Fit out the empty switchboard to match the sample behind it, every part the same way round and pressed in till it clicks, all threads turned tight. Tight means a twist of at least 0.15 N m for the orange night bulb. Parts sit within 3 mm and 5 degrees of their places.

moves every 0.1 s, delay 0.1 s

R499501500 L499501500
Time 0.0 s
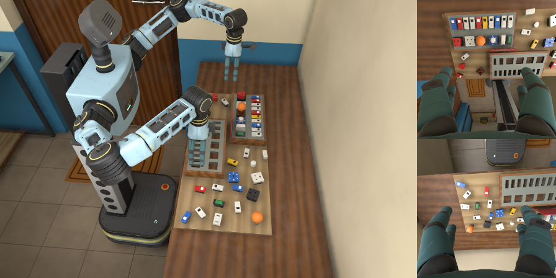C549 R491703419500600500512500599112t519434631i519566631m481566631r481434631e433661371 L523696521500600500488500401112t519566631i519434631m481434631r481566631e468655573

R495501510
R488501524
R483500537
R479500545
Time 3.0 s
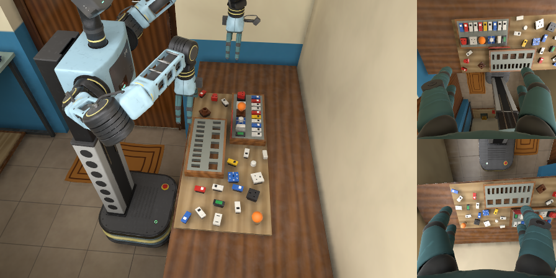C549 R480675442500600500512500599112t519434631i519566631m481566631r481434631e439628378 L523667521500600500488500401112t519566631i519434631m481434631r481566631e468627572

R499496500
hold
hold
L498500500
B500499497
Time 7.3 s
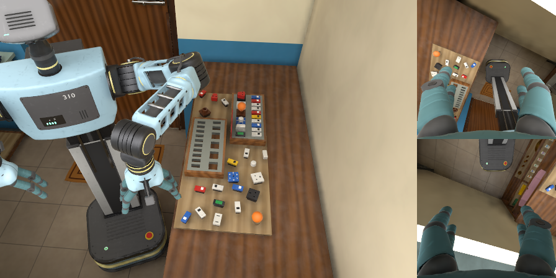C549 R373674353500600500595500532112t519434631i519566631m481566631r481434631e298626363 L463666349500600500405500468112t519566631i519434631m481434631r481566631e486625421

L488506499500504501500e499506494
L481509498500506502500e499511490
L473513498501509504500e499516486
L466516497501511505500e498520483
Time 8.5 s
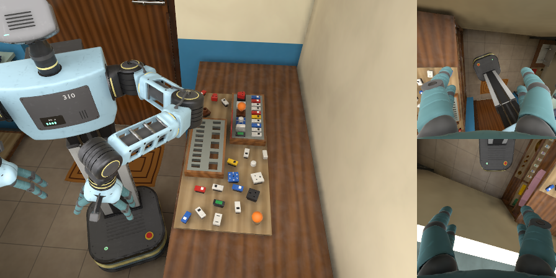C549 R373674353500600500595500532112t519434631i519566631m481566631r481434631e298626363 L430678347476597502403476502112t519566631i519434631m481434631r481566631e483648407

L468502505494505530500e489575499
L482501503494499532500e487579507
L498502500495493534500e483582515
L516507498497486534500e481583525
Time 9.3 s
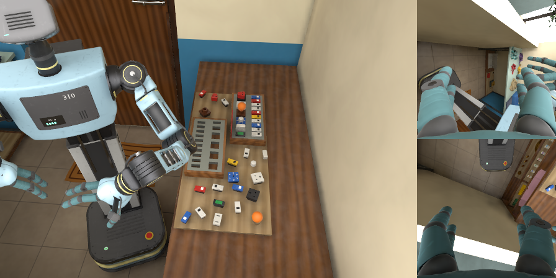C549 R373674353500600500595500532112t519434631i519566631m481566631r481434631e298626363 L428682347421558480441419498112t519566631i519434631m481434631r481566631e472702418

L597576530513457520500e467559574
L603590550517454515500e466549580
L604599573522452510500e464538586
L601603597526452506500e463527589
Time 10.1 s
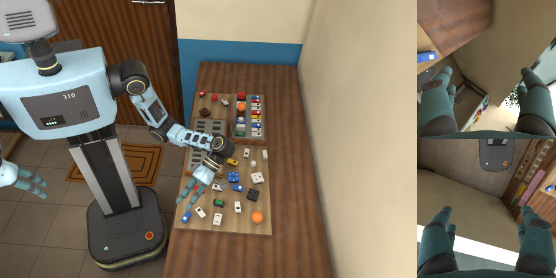C549 R373674353500600500595500532112t519434631i519566631m481566631r481434631e298626363 L484732386450556434497422437112t519566631i519434631m481434631r481566631e451724463

L547537670539464491500e467477575
L534518667539468490500e470471568
L522502657539471491500e473467560
L512489642537475493500e476466552
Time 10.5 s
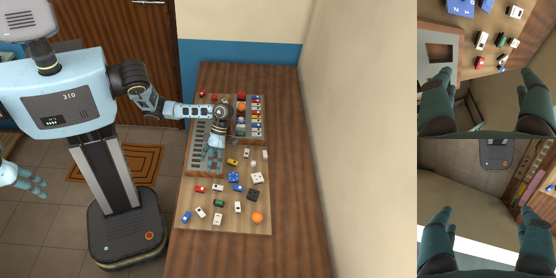C549 R373674353500600500595500532112t519434631i519566631m481566631r481434631e298626363 L501747439480583447524452416112t519566631i519434631m481434631r481566631e440718487

L505480624535477495500
L500475605531480496500
L497474586527483497500
L496476567521487497500
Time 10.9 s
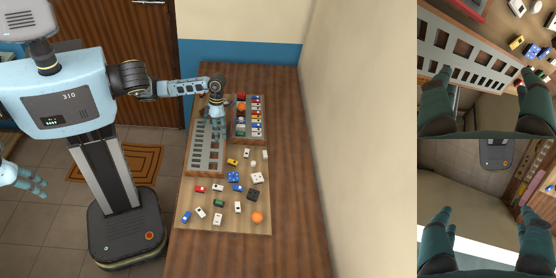C549 R373674353500600500595500532112t519434631i519566631m481566631r481434631e298626363 L504742485497598482547485413112t519566631i519434631m481434631r481566631e431705504

L496480548516491498500
L497487530511494499500
L499493516
hold
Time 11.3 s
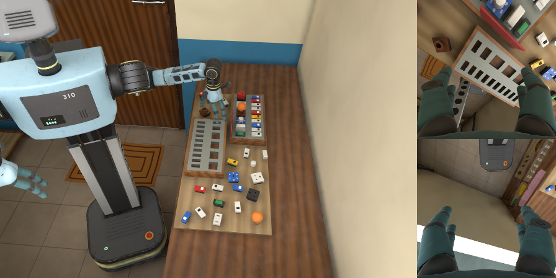C549 R373674353500600500595500532112t519434631i519566631m481566631r481434631e298626363 L502736500500600497556498417112t519566631i519434631m481434631r481566631e429701508

L500500503
hold
hold
hold
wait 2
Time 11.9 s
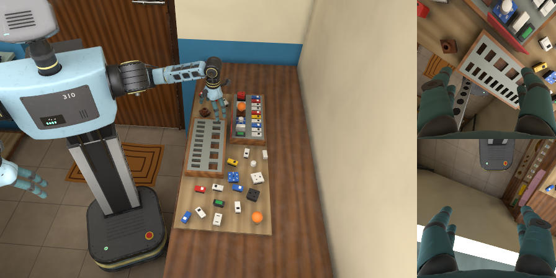C549 R373674353500600500595500532112t519434631i519566631m481566631r481434631e298626363 L502735502500600500557500418112t519566631i519434631m481434631r481566631e429700508

hold
L499502500
hold
hold
hold
L500501500
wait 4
L497495513t500495500i500505500m500505500r500495500
L493490529500499500500t500488500i500512500m500512500r500488500
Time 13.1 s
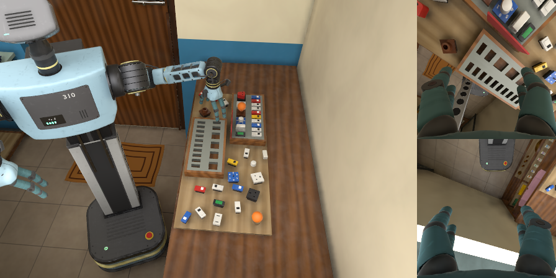C549 R373674353500600500595500532112t519434631i519566631m481566631r481434631e298626363 L502735502500600500557500418112t519566631i519434631m481434631r481566631e429700508

L487490550t500488500i500512500m500512500r500488500e485488507
L482497566500498500500t500489500i500511500m500511500r500489500e480487507
L480515571500498499500t500489500i500511500m500511500r500489500e480490503
L481534567500498499500t500489500i500511500m500511500r500489500e483495500
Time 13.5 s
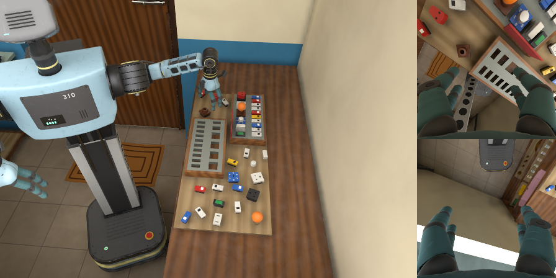C549 R373674353500600500595500532112t519434631i519566631m481566631r481434631e298626363 L498734519500600499558500419085t519550631i519449631m481449631r481551631e424696511

L485555552t500489500i500511500m500511500r500489500e489504495
L489568537t500496500i500510500m500510500r500490500e495511491
L493566521t500496500i500504500m500504500r500496500e499514489
L496555510t500500499i500499500m500499500r500501500e501513490
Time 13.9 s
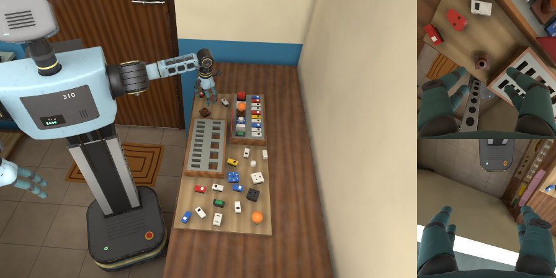C549 R373674353500600500595500532112t519434631i519566631m481566631r481434631e298626363 L494752533500600498559499419065t519541631i519460631m481460631r481540631e422698509

L497536504t500490499i500512499m500512499r500488499
L499520501t500498500i500502500m500502500r500498500
Lt500489499i500517498m500517498r500483498
Lt500503501i500497500m500497500r500503500
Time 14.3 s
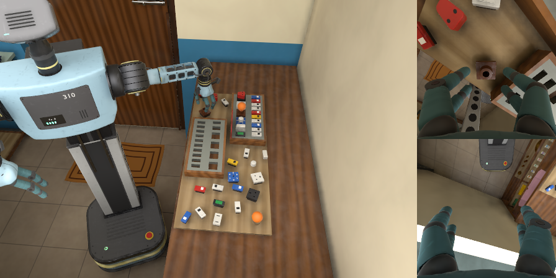C549 R373674353500600500595500532112t519434631i519566631m481566631r481434631e298626363 L493760534500600499559499419053t519535631i519466631m481466631r481534631e422700507

Lt500503500
hold
hold
L499517500500501500500
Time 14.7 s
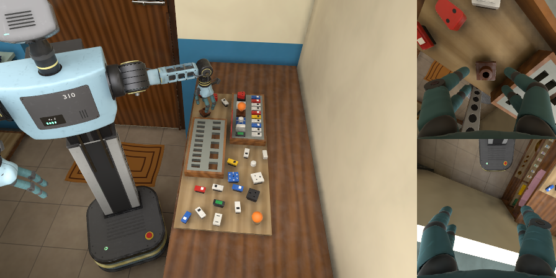C549 R373674353500600500595500532112t519434631i519566631m481566631r481434631e298626363 L493761534501600500559499419058t519537631i519463631m481463631r481537631e422700507

L498532500
L498535500500502501500
L499527500
L499516500
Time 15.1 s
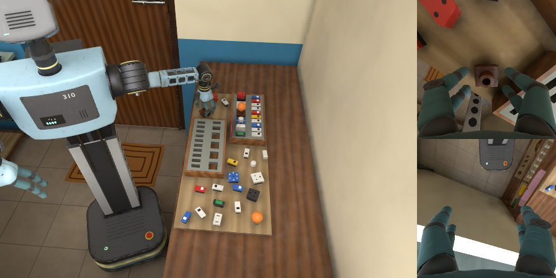C549 R373674353500600500595500532112t519434631i519566631m481566631r481434631e298626363 L493769534500600499558500418059t519538631i519462631m481462631r481538631e423702506

Lt500494500i500506500m500506500r500494500
Lt500497500i500505500m500505500r500495500
L500501500t500485498i500523496m500523496r500477496
Lt500495500i500505500m500505500r500495500
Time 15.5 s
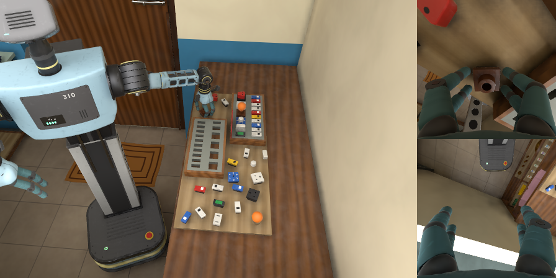C549 R373674353500600500595500532112t519434631i519566631m481566631r481434631e298626363 L492771534500600500557500418046t519532631i519469631m481469631r481531631e424702505

L500500500t500495500m500505500r500495500
Lt500490498i500516496m500516496r500483496
Lt500477493i500537485m500536485r500464485
Lt500467485i500550470m500550470r500451471
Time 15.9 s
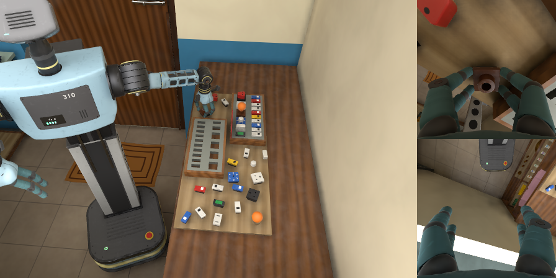C549 R373674353500600500595500532112t519434631i519566631m481566631r481434631e298626363 L493771534500600500557500418041t519529631i519471631m481471631r481528631e423702506

Lt500469487i500547473m500547473r500453474
L500498499t500472489i500544476m500544476r500456477
L501486496500504500500t500474490i500543478m500543478r500458479e496498500
L502472490500511500500i500542479m500542479r500459479e494494504
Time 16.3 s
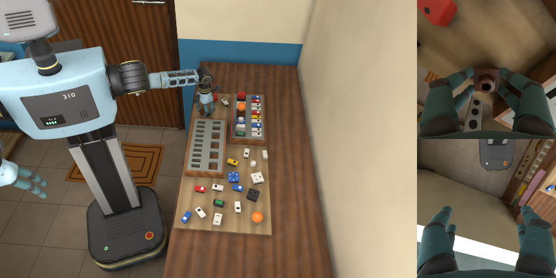C549 R373674353500600500595500532112t519434631i519566631m481566631r481434631e298626363 L493770534500600500557500418039t519527630i519472631m481472631r481527631e423702506

L505462474499528500500t500475491i500541480m500541480r500460480e493489508
L508460457498547501500r500460481e496488509
L512468445497561502500i500540480e503494506
L515479439497570503500t500476491r500461481e512496506
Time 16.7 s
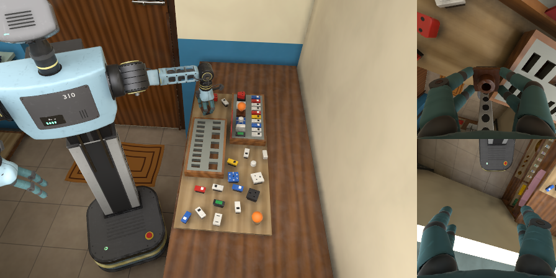C549 R373674353500600500595500532112t519434631i519566631m481566631r481434631e298626363 L495759526500600500528500404039t519527630i519472631m481472631r481527631e421700507

L518489436498573504500e520495508
L519496434498575504500e527492510
L517499432499575504500e532491511
L515501431499575504500t500475491i500541480r500460481e534500503
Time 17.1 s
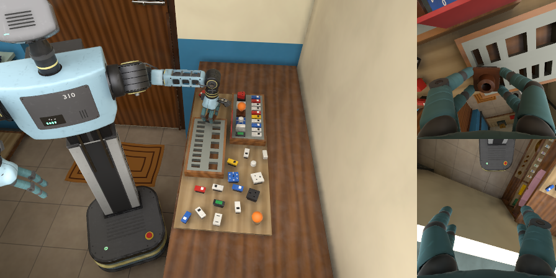C549 R373674353500600500595500532112t519434631i519566631m481566631r481434631e298626363 L501755503495600501444498417039t519528630i519472631m481472631r481527631e428697510

L512503429500575504500e537502500
L509505429501573504500e539500499
L505508440501561503500e535497500
L502511454500547502500e527497499
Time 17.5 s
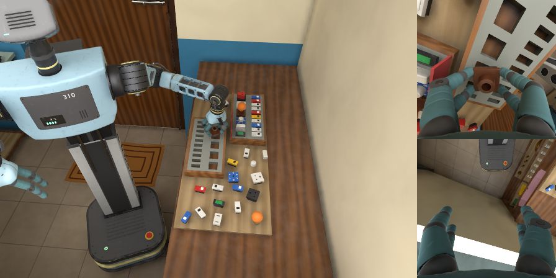C549 R373674353500600500595500532112t519434631i519566631m481566631r481434631e298626363 L505756484493600507404495473039t519528630i519472631m481472631r481527631e437698511

L500510472500529501500
hold
hold
hold
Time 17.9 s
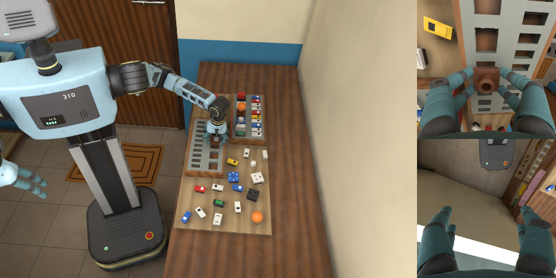C549 R373674353500600500595500532112t519434631i519566631m481566631r481434631e298626363 L506758475495599509400494505039t519528630i519472631m481472631r481527631e444697511

hold
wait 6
L499504500499501500500
L499506500499502500500
L499508500
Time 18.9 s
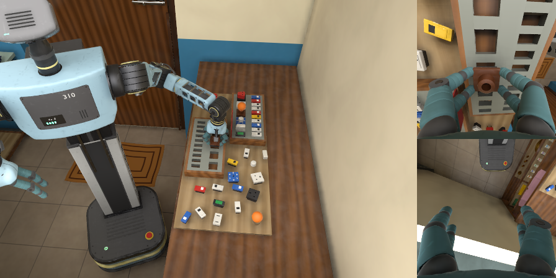C549 R373674353500600500595500532112t519434631i519566631m481566631r481434631e298626363 L506759475495599509400494506039t519528630i519472631m481472631r481527631e444697511

L500508500499501500500
L501506499
L502504498
L501502498498500499500
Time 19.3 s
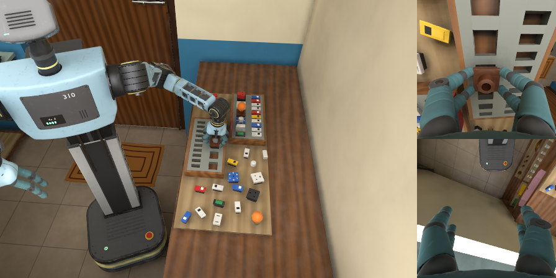C549 R373674353500600500595500532112t519434631i519566631m481566631r481434631e298626363 L506761475495600508400494508039t519528630i519472631m481472631r481527631e444697510

L500502500496500497500
L499503501494500495500
L499504502493500494500
L499505502
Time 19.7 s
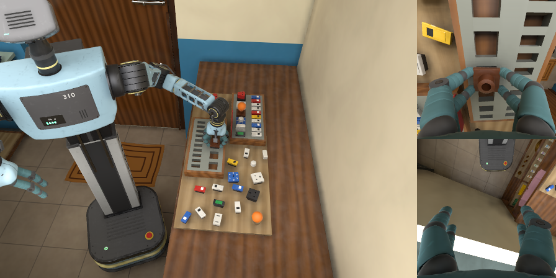C549 R373674353500600500595500532112t519434631i519566631m481566631r481434631e298626363 L506761475498600504400497508039t519528630i519472631m481472631r481527631e441697511

L499506502
hold
hold
L500506501
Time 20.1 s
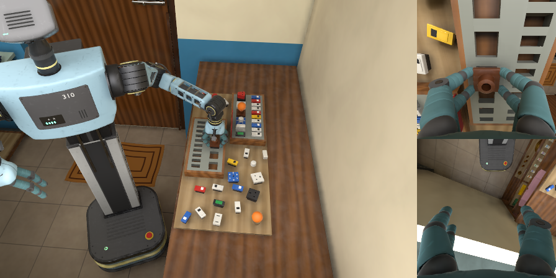C549 R373674353500600500595500532112t519434631i519566631m481566631r481434631e298626363 L505762475501600500400501508039t519527630i519472631m481472631r481527631e439697511

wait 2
L500502501
L500498501501501501500
L500495501504501504500
L500492500508500506500e518500498
L500492500507500506500
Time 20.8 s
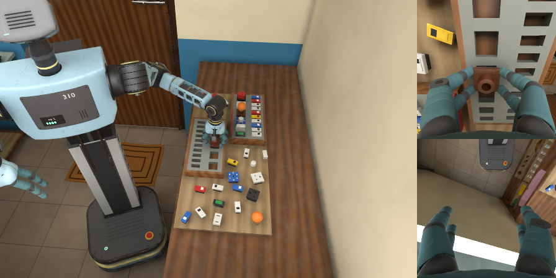C549 R373674353500600500595500532112t519434631i519566631m481566631r481434631e298626363 L505761475499600502400499508039t519527630i519472631m481472631r481527631e441697511

L500495499505500504500
L500498500
hold
hold
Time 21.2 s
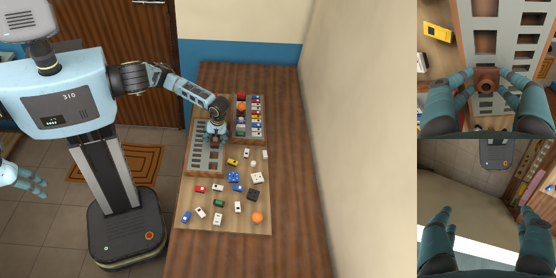C549 R373674353500600500595500532112t519434631i519566631m481566631r481434631e298626363 L505759475495600508400494508039t519527630i519472631m481472631r481527631e444697511

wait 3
Lt500476492i500541479
hold
hold
L500503500
L500506500
L500507500
L500507500
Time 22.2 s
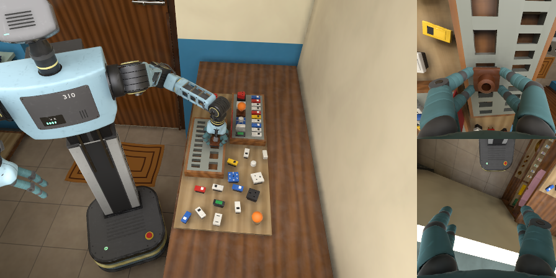C549 R373674353500600500595500532112t519434631i519566631m481566631r481434631e298626363 L506759475494600508401494508039t519528630i519472631m481472631r481527631e444697511

L501505498
L502504497
L501503498498500498500
L500503500496500496500
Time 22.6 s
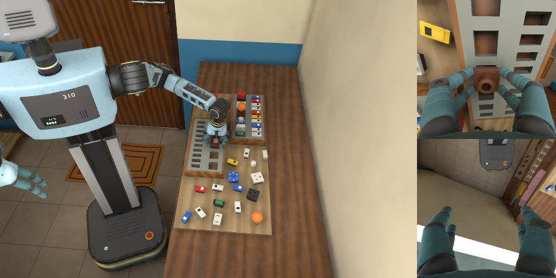C549 R373674353500600500595500532112t519434631i519566631m481566631r481434631e298626363 L506761474494600508401494508039t519528630i519472631m481472631r481527631e445697510

L500503501494500495500
L499504502493500494500
L499505502
L499507502
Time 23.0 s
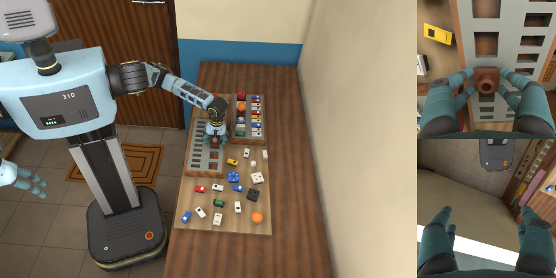C549 R373674353500600500595500532112t519434631i519566631m481566631r481434631e298626363 L506761474498600503400498508039t519528630i519473631m481472631r481528631e441697511

hold
hold
hold
hold
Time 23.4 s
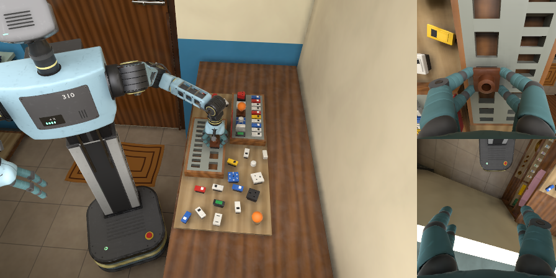C549 R373674353500600500595500532112t519434631i519566631m481566631r481434631e298626363 L505762475501600500400501508039t519528630i519472631m481472631r481528631e439697511

L500503501
L500499501501501501500
L501495501504501504500
L501492500507501506500
L500492500507500506500e518500498
L500495500505500504500e512501497
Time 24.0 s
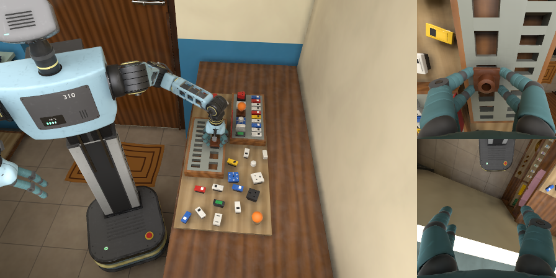C549 R373674353500600500595500532112t519434631i519566631m481566631r481434631e298626363 L506760475498600504400498508039t519528630i519472631m481472631r481528631e441696511

hold
hold
hold
hold
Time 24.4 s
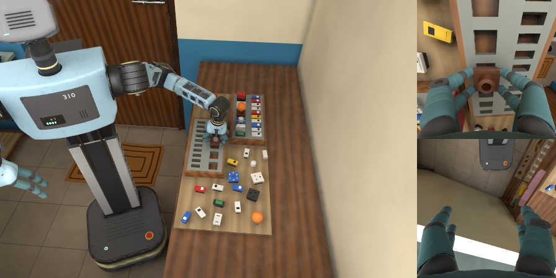C549 R373674353500600500595500532112t519434631i519566631m481566631r481434631e298626363 L506759475494600508401494508039t519528630i519472631m481472631r481528631e444697511

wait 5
L499500500500487499500
L499499500500473498500
L499499500501455496500e487519487
L499499500501443495500
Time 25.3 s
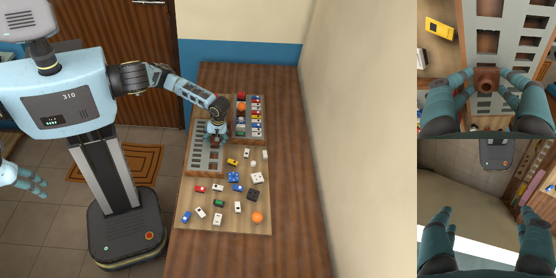C549 R373674353500600500595500532112t519434631i519566631m481566631r481434631e298626363 L506759475494600507400495492039t519528630i519472631m481472631r481528631e443699509

L499500499503434494500
L499500499504431495500e489520483
L498501499505429496500e495512489
L498501499505431496500e501503497
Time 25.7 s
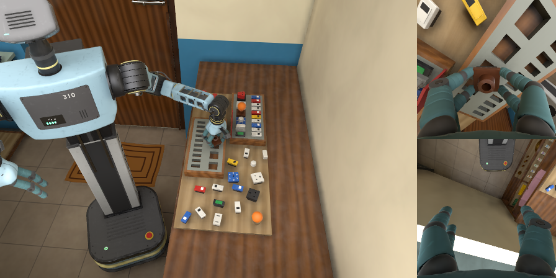C549 R373674353500600500595500532112t519434631i519566631m481566631r481434631e298626363 L506758475495600506423500437039t519528630i519472631m481472631r481527631e439705505

L499501499505441497500e504499501
L500501500504454498500e506495504
L500501500503471499500
hold
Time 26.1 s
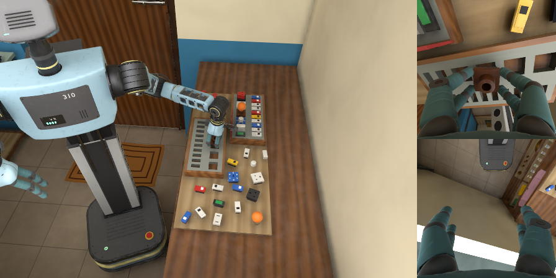C549 R373674353500600500595500532112t519434631i519566631m481566631r481434631e298626363 L505758474494600508479506402039t519528630i519472631m481472631r481527631e440705504

L499501500
L499501500500498500500
hold
hold
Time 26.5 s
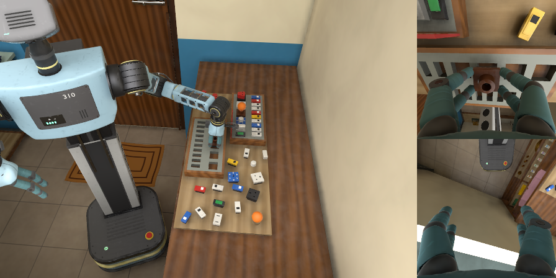C549 R373674353500600500595500532112t519434631i519566631m481566631r481434631e298626363 L505758474493599508492508401039t519528630i519472631m481472631r481527631e441705504

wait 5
L500503502
L500506503
L500508502
L500508501
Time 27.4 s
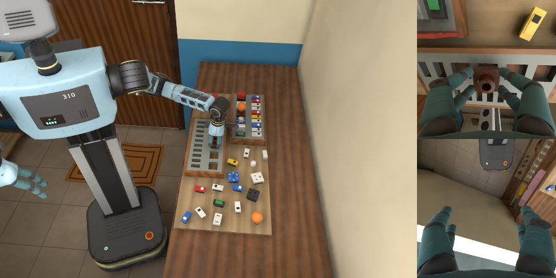C549 R373674353500600500595500532112t519434631i519566631m481566631r481434631e298626363 L505760475493599508492508401039t519528630i519472631m481472631r481527631e441705504

L501505499
L501503498499500499500
L501503498497500498500
L500503500495500496500
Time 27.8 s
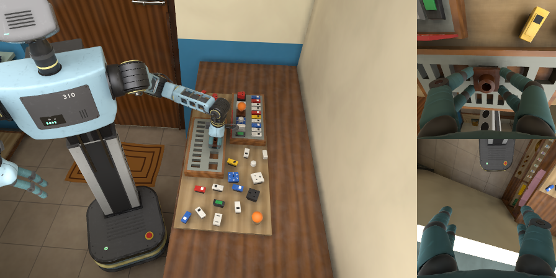C549 R373674353500600500595500532112t519434631i519566631m481566631r481434631e298626363 L506761474494599508492507401039t519528630i519472631m481472631r481527631e441705504

L499503501494500495500
L498503503494499494500
L498504503
L498506502
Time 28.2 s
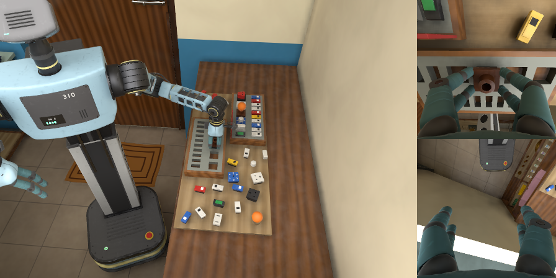C549 R373674353500600500595500532112t519434631i519566631m481566631r481434631e298626363 L505762475499600502492502400039t519528630i519472631m481472631r481528631e437705504

L499505501499500499500
L499504501
hold
hold
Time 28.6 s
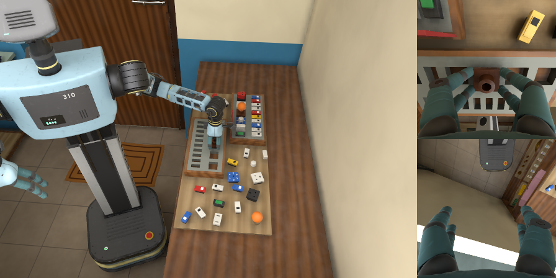C549 R373674353500600500595500532112t519434631i519566631m481566631r481434631e298626363 L505763475500600500493501400039t519528630i519472631m481472631r481528631e435705504

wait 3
L499501502
hold
hold
Lt500482495i500532486m500532486r500468487
Lt500494499i500512497m500512497r500489497
Lt500501500i500499500m500499500r500501500
Lt500503500i500497500m500497500r500503500
Lt500504500i500495500m500495500r500504500
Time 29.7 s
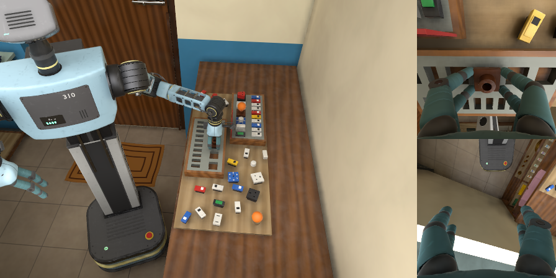C549 R373674353500600500595500532112t519434631i519566631m481566631r481434631e298626363 L505763475500600500493500400044t519531630i519471631m481471631r481531631e434705504

Lt500508500i500490500m500490500r500508500
Li500492500m500492500
Lt500504500i500495500m500495500r500504500
Lt500501501
